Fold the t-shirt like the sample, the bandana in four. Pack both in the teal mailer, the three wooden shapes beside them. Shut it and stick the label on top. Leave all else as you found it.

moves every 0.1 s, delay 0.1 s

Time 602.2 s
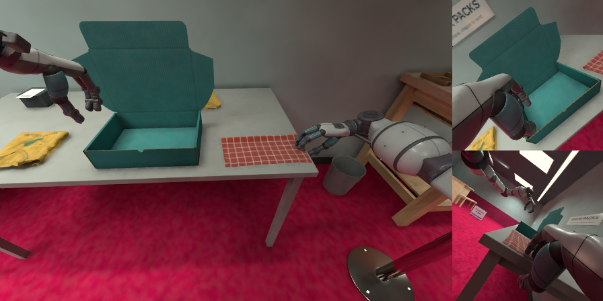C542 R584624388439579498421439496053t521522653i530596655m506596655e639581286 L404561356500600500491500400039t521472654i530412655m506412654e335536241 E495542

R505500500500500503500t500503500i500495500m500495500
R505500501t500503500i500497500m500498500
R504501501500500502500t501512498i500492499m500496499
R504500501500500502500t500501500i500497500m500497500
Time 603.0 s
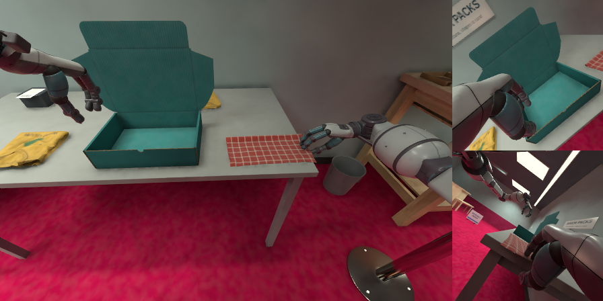C542 R587623389434575498425434497038t522530653i530589655m506589654e637582287 L404561356500600500491500400039t521472654i530412655m506412654e335536241 E495542

Rt500501500i500498500
Rt500505499i500494499m500497500
Rt500500501i500497500m500498500
R500500500500499500500t500499500i500499500m500499500
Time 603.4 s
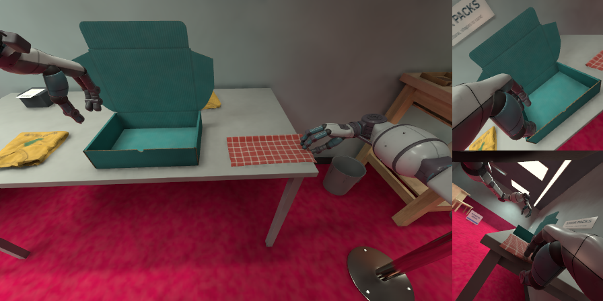C542 R587623389433574497426433497033t522534653i530587654m506588654e637582287 L404561356500600500491500400039t521472654i530412655m506412654e335536241 E495542

R499500499t500503499i500496499m500497499
R498499500t500502500i500497500m500498500
Ri500495500m500495500
R499499500t500501501
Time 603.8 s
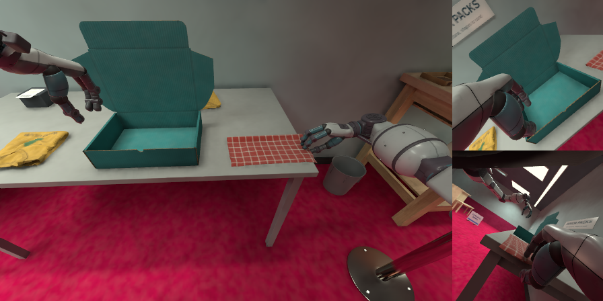C542 R587623389433574497426433496030t522534653i530585655m506585654e637582288 L404561356500600500491500400039t521472654i530412655m506412654e335536241 E495542

R499499500t500502500i500495500m500495500
R499499500t500503500i500495500m500495500
R499499500t500503499i500497499m500498499
R500499500t500511498i500492498m500496499
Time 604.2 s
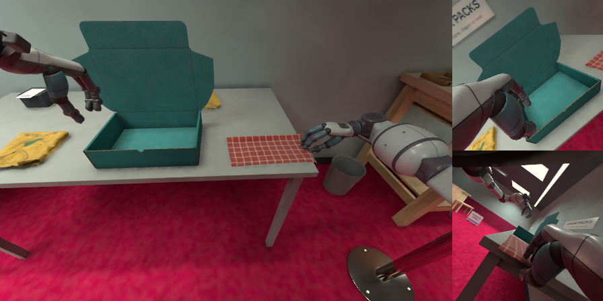C542 R586622389433574497426433496024t522537653i530581655m506581655e637582287 L404561356500600500491500400039t521472654i530412655m506412654e335536241 E495542

R500499500t499500500i500496500m500497500
Rt499501501m500496501
R499499500t500500501i500496500m500496500
R499499500i500495500m500494500
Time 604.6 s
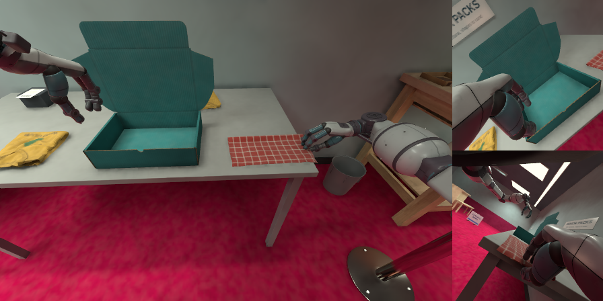C542 R586621389433574497426433496017t521540653i530577655m506578655e637582287 L404561356500600500491500400039t521472654i530412655m506412654e335536241 E495542

R499499500t500504500i500494500m500494500
R500499500t500504500i500495500m500494500
Rt500504500i500495499m500494499
R499500500t500504500i500493499m500493499
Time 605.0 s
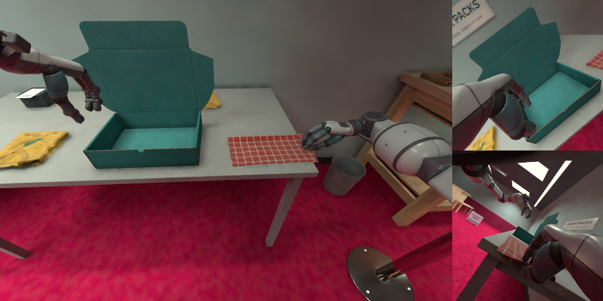C542 R586620389433574497426433496008t521544653i530572655m506573656e638582287 L404561356500600500491500400039t521472654i530412655m506412654e335536241 E495542

R498500500t500504500i500493499m500497499
R499500500t500505500
R500501500500500500500t501506500i500493499
Rt501506499i499498499
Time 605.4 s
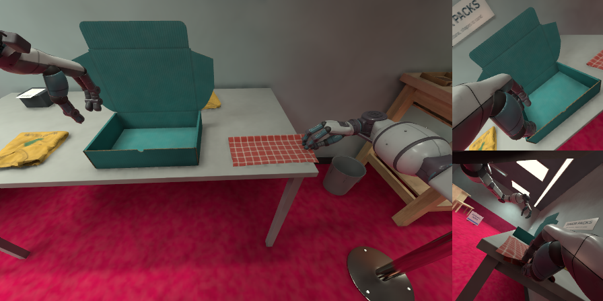C542 R586620388433574497426433496001t520548654i530569655m505570655e638582287 L404561356500600500491500400039t521472654i530412655m506412654e335536241 E495542

Rt501506500
Rt501507499i499495499m500499500
Rt502514495i500488496m501495498
Rt503524490i499480493m501491496
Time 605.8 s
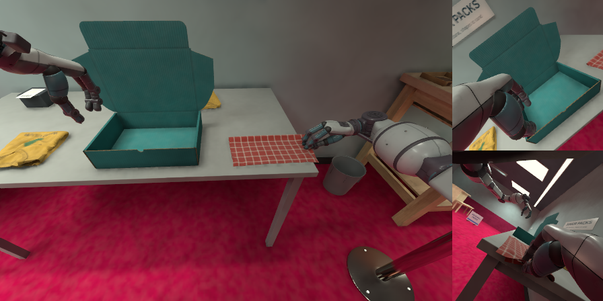C542 R586620388433574497426433496000t521550654i530569656m505571655e638582287 L404561356500600500491500400039t521472654i530412655m506412654e335536241 E495542

Rt504530486i499476490m501489495
Rt504530487
hold
hold
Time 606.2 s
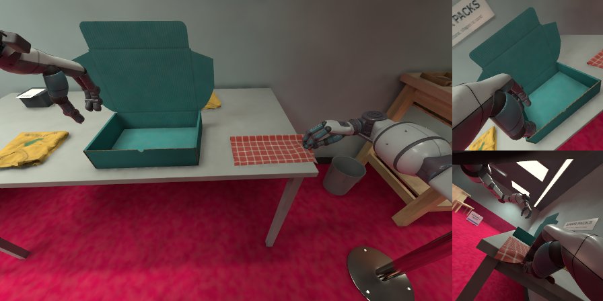C542 R586620388433574497426433496000t518550653i525567655m506569654e638582287 L404561356500600500491500400039t521472654i530412655m506412654e335536241 E495542

hold
R499497500500500498500
R498491500500500497500
R497484500501500495500
R496479500501500493500
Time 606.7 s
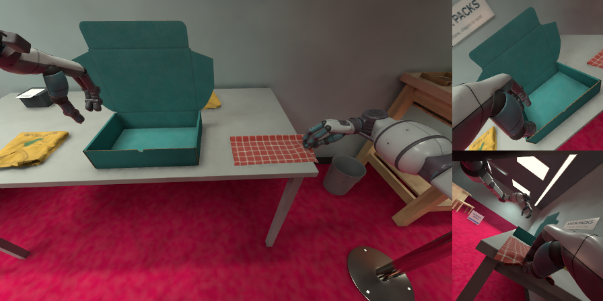C542 R585618388435576497424435496000t518550653i525567655m506569654e639580286 L404561356500600500491500400039t521472654i530412655m506412654e335536241 E495542

R495476499500500492500e511481497
R493477499500500491500
R491477499501500491500
R490479499501500491500
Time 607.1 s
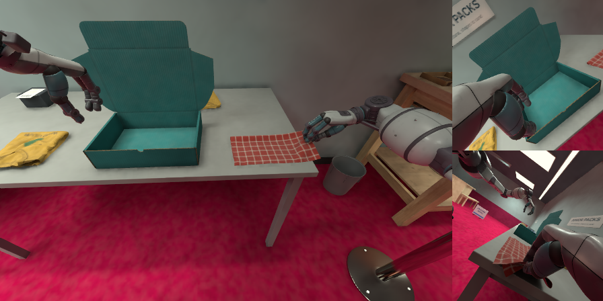C542 R583609388445583497417445496000t518550653i525567655m506569654e643573285 L404561356500600500491500400039t521472654i530412655m506412654e335536241 E495542

R490484499500500493500
R492489500500500495500
R496495500
hold
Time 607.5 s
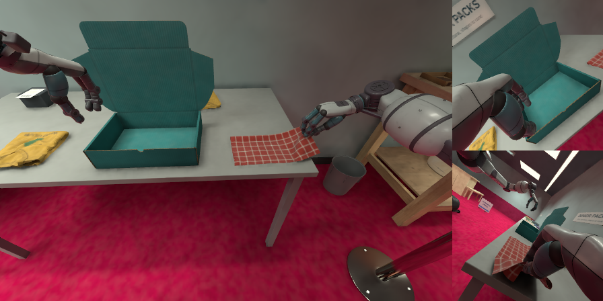C542 R580603388453588498412453495000t518550653i525567655m506569654e644569286 L404561356500600500491500400039t521472654i530412655m506412654e335536241 E495542

hold
hold
hold
hold
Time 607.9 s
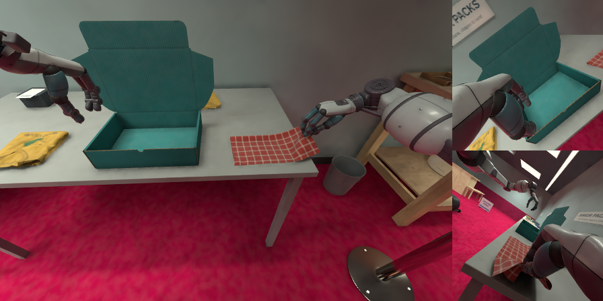C542 R580603388453588498412453495000t518550653i525567655m506569654e644570285 L404561356500600500491500400039t521472654i530412655m506412654e335536241 E495542

hold
hold
hold
hold
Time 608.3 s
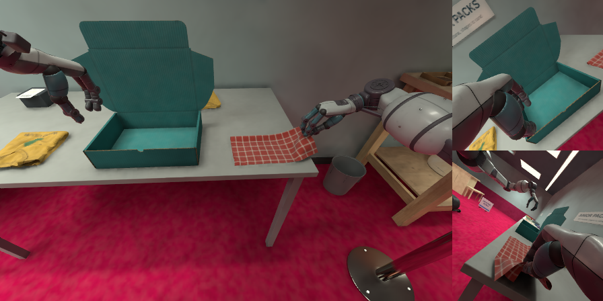C542 R580603388453588498412453495000t518550653i525567655m506569654e644570285 L404561356500600500491500400039t521472654i530412655m506412654e335536241 E495542

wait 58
R496496499500500497500
R491492499500500494500
R485487498501500492500
R482486498501501490500
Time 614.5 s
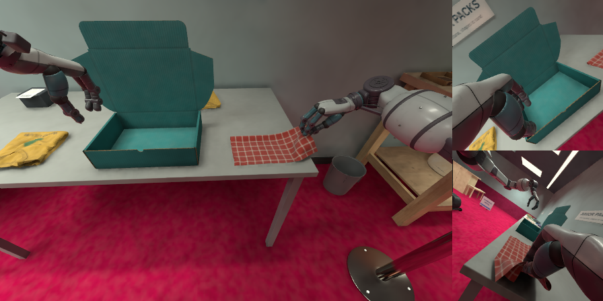C542 R578601388458591498410458495000t518550653i525567655m506569654e645567286 L404561356500600500491500400039t521472654i530412655m506412654e335536241 E495542

R480486498501501489500e501484505
R480486498500500489500
R479487498501500488500
R478489498501500488500
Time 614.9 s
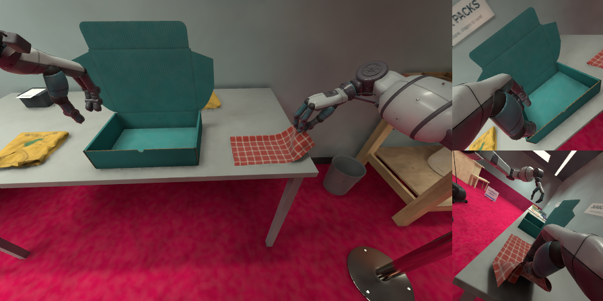C542 R570595387472596499404472495000t518550653i525567655m506569654e644562289 L404561356500600500491500400039t521472654i530412655m506412654e335536241 E495542

R477490498501500489500
R477490498500500489500
R477491498500500489500
R476492499501500489500e490487514
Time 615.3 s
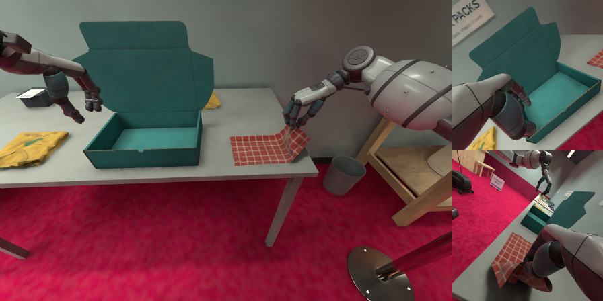C542 R561591386489599499401489495000t518551653i525568655m506569654e641558294 L404561356500600500491500400039t521472654i530412655m506412654e335536241 E495542

R476493498501500489500
R476494498501500489500
R475496498501500489500
R475499498500500488500
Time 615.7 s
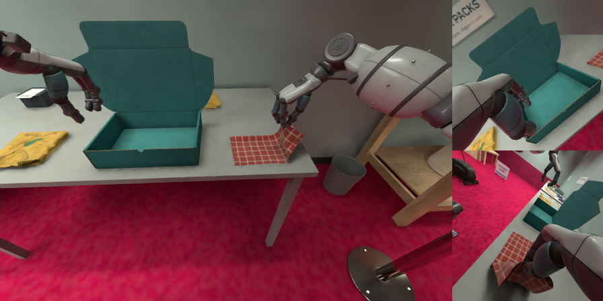C542 R552589385505600501400505495000t518551653i525568655m506568654e636553300 L404561356500600500491500400039t521472654i530412655m506412654e335536241 E495542

R475501498500500488500
R476504498501500489500
R476507499501500489500e483491515
R476509498501500489500
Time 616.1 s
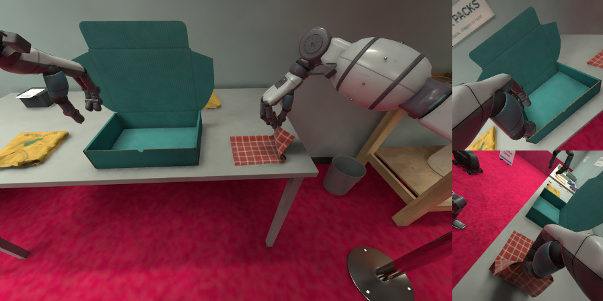C542 R543590384521598501402521495000t518551653i525568655m506568654e628550307 L404561356500600500491500400039t521472654i530412655m506412654e335536241 E495542

R477509498501500489500
R477509498501500490500
R477510499501500490500
R478512498500500489500
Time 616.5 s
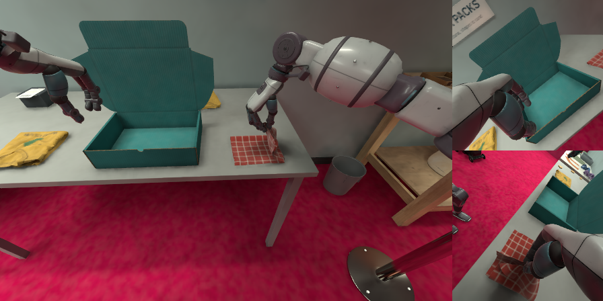C542 R534593384536593502407536495000t518551653i525568655m506568654e619548314 L404560356500600500491500400039t521472654i530412655m506412654e335536241 E495542

R479513498500500490500
R480513499501500490500
R480514499501500491500
R481516498501500492500e477498512
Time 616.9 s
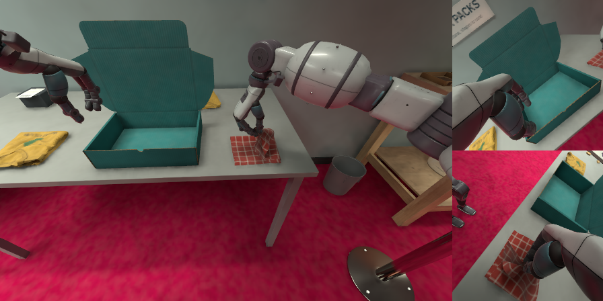C542 R526598383549587503413549496000t518551653i525568655m506568654e609548320 L404560356500600500491500400039t521472654i530412655m506412654e335536241 E495542

R482517498501500492500
R484516499501500493500
R487514499500500495500
R492510500500500497500
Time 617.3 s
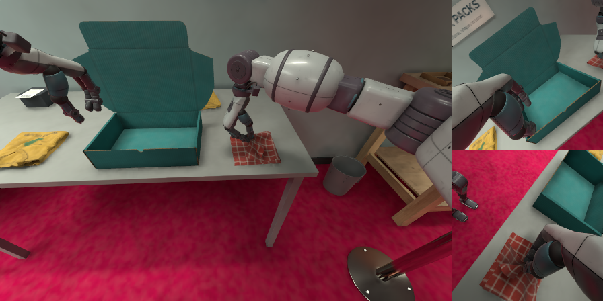C542 R520604382557582503418558496000t518551653i525568655m506568654e602548323 L404561356500600500491500400039t521472654i530412655m506412654e335536241 E495542

R496505499
hold
hold
R500500500
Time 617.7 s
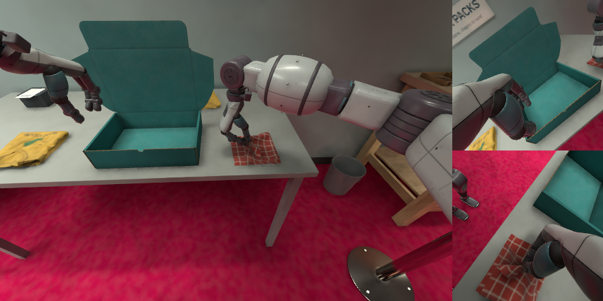C542 R518607382560580503420560496000t518551653i525568655m506568654e599549324 L404561356500600500491500400039t521472654i530412655m506412654e335536241 E495542

hold
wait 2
R498501500500500498500
R495503500500500497500
R491505499500500496500
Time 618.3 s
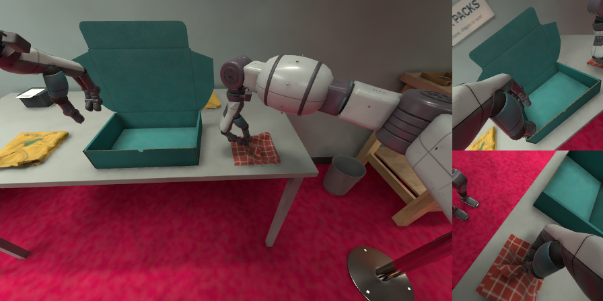C542 R517607382561579503421561496000t518551653i525568655m506568654e597549324 L404561356500600500491500400039t521472654i530412655m506412654e334536241 E495542

R490506499501500496500
R489507499501500496500
R490507500500500496500
R489507499500500495500
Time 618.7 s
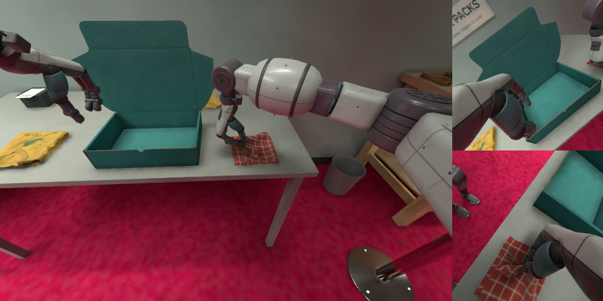C542 R513610382565576503424565497000t518551653i525568655m506568654e592550326 L404561356500600500491500400039t521472654i530412655m506412654e335536241 E495542

R490507499501500495500
R489508499501499495500
R490508499500500495500
R492506499500500496500
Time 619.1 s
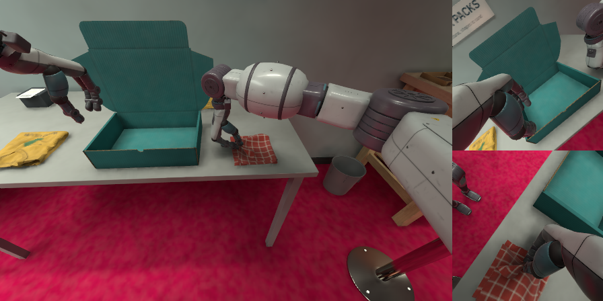C542 R509613382570571504429570497000t518551653i525568655m506568654e585551328 L404561356500600500491500400039t521472654i530412655m506412654e335536241 E495542

R495504500500500497500
R498502500
hold
hold
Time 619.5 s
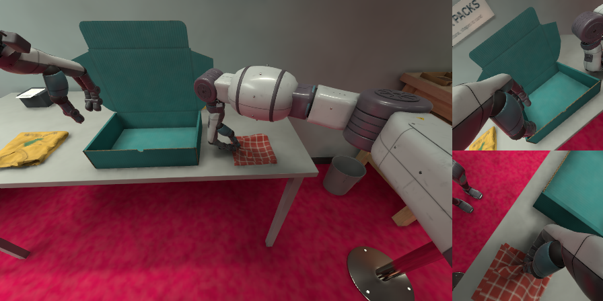C542 R508614381573568504432573497000t518551653i525568655m506568654e583551329 L404561356500600500491500400039t521472654i530412655m506412654e335536241 E495542

hold
hold
R500499500t506526489i504479491m500492496
R501498500t505515495i503486495m500495498
R502497500t503499499i503499498m500501500
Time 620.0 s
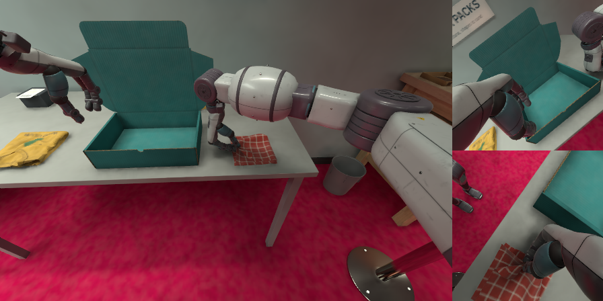C542 R508614381573568504432573497000t520552653i530567655m506567653e583551329 L404561356500600500491500400039t521472654i530412655m506412654e335536241 E495542

R503497500t501497500i499500499m500500501e502495500
R503498500t503493500i500504499m500504501
R502498501t502489501i500508500m500507501
Rt502488500i500510499m500508500
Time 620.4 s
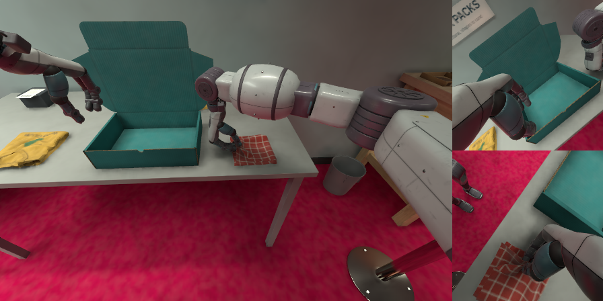C542 R509613382573568504432573497005t522545653i530571654m506571655e584550329 L404561356500600500491500400039t521472654i530412655m506412654e335536241 E495542

Rt500493500i500506500
Rt500499500
hold
Ri500499500
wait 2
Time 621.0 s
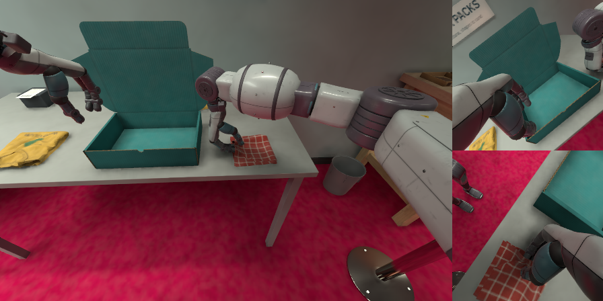C542 R509613382573568504432573497016t522540653i530576654m506576654e584549329 L404561356500600500491500400039t521472654i530412655m506412654e335536241 E495542

R497500499500500501500
R494499499500500504500
R491498499500500508500
R491497499499500511500
R493494498499500513500
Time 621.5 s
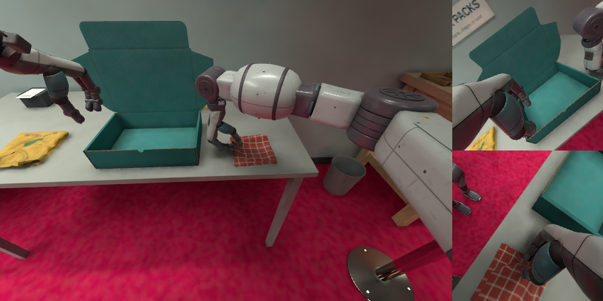C542 R506612381567574504426568497016t522540653i530576654m506576654e586551328 L404561356500600500491500400039t521472654i530412655m506412654e335536241 E495542

R496490498499500514500
R499487498500500513500
R502486498500500512500
R503485499500500511500
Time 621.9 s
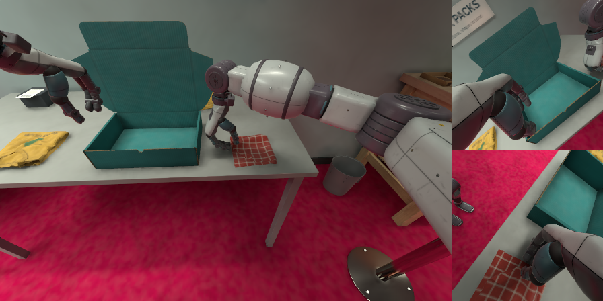C542 R504609380553585503415553496016t522540653i530576654m506576654e594553325 L404561356500600500491500400039t521472654i530412655m506412654e335536241 E495542

R504485500499500509500e517498494
R503486499499500508500
R503486499499500507500
R503489499499500505500
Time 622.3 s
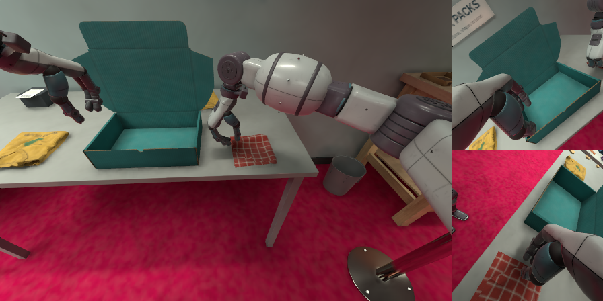C542 R504603380541591503409541496016t522540653i530576654m506576654e600553323 L404561356500600500491500400039t521472654i530412655m506412654e335536241 E495542

R502492500500500503500
R501496500
hold
hold
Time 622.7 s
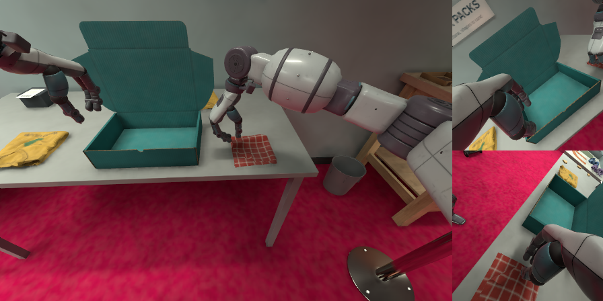C542 R505600380538593503407538496016t522540653i530576654m506576654e602552322 L404561356500600500491500400039t521472654i530412655m506412654e335536241 E495542

hold
R500495500500503502500t500499500i500501500m500501500 L507500503t500501500
R501490499500507504500t500498500i500502500m500502500 L515501507500501500500i500499500m500499500
R503484498501512505500t499497500i500503500m500503500 L524503511500502500500
R504482498501515506500i500502500m500502500 L530504514500502500500
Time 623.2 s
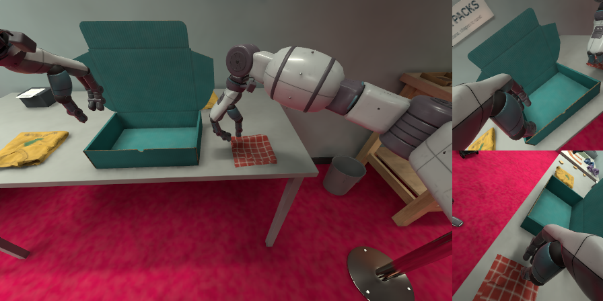C542 R505597379535594500406535502018t522539653i530577654m506577654e605552321 L408561358500600500490500401040t521472654i530412655m506412654e337536246 E495542

R504480498501515507500t500496500i500504500m500504500 L532504515500502500500
R503482498501515507500t500498500i500501500m500502500e518495491 L532504514500503500500t500501500m500499500e511499527
R503483498502516507500t500496500i500504500m500504500 L532506512i500499500
R502485497502516507500t500499500i500501500m500501500 L532506511501502500500
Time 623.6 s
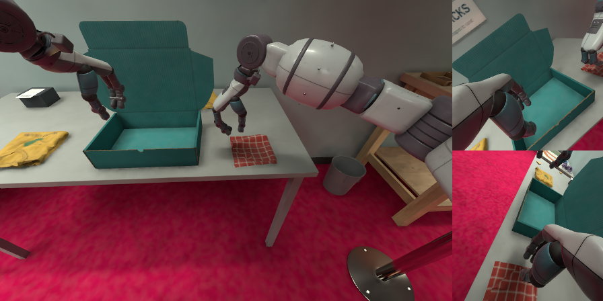C542 R506590378526596496406527520025t521535653i530581654m506581654e610551319 L419563363500600499487499401041t521473654i530411655m506411654e340537255 E495542

R502487498501516506500t500496500i500505500m500504500 L532507511500503500500t500501500
R502488499502515506500t500499500i500501500m500501500 L532506511500503500500
R502490500503516505500t500495500i500504500m500504500 L532507510500502500500m500499500
R501491499503516504500t500498500i500501500m500501500 L532508508501502500500e514500522
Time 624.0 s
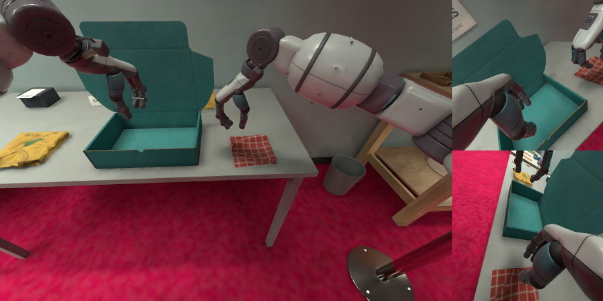C542 R506584378515599493412517545031t521532653i530584654m506584654e618550314 L434565368500600499483499401043t521474654i530410655m506410655e347538268 E495542

R501491498503516503500t500496500i500504500m500504500e510496494 L532508506500503500500t500501500i500499500
R500491498503516503500t500499500i500501500m500501500e510495494 L531507506500503500500
R500492499503517504500t500497500i500503500m500503500e508495495 L531508506500504500500
R500494499503517503500t501499500i500501500m500501500 L532510505501505500500
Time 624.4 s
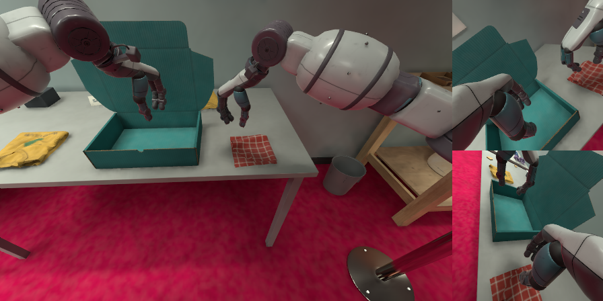C542 R506581377510599494423511562037t521529653i530587654m505587654e620549313 L446568371500600499480499402044t521474654i530410655m506409655e352538275 E495542

R500494500504516503500t501497500i500502500m500502500 L533510505501505500500
R500494499504516503500t500498500 L532511504500505499500
R500495499503516503500t500498500i500502500m500502500 L532512504500505499500
R500497499503516503500 L531512504500505500500
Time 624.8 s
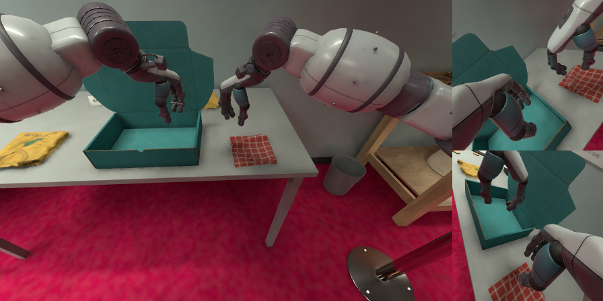C542 R506578377503600497442504581041t521527653i530589654m505589655e623548311 L461573373500600499472499404045t521474654i530409655m506409655e360541285 E495542

R499498500503513502500t500499500m500502500 L525509503500504500500e512502513
R500500499502509501500t500499500i500501500 L517507502500503500500
R499499500501504501500 L508503500
hold
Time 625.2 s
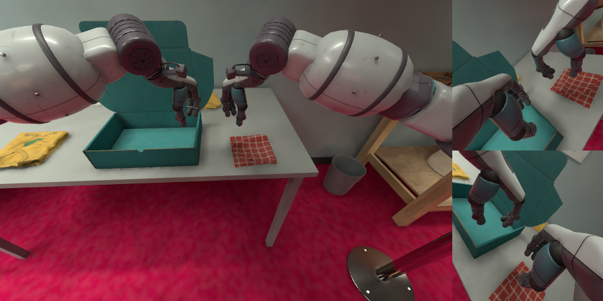C542 R506577377500600500456500590044t521526653i530590654m505591655e623549311 L470577374500600499467499406045t521474654i530409655m506409655e365542289 E495542

R500500500 L500500500
hold
hold
hold
hold
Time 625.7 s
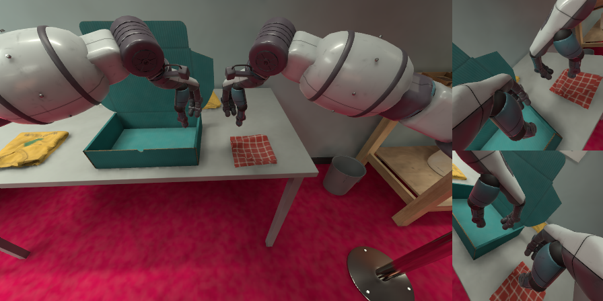C542 R506577377500600500456500590044t521526653i530591654m505591655e623549311 L470577374500600499467499406045t521474654i530409655m506409655e365542289 E495542

B500502500
B500504500
B500506500
B500508500
B500510500
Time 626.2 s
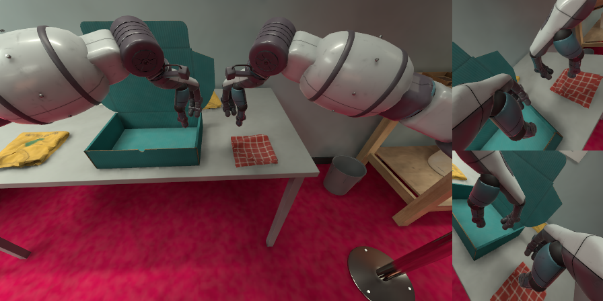C542 R506577377500600500456499590045t521526653i530591654m505591655e623549311 L470577374500600499467499406045t521474654i530409655m506409655e364542289 E495542

B500512500
B500514500
B500516500
B500518500
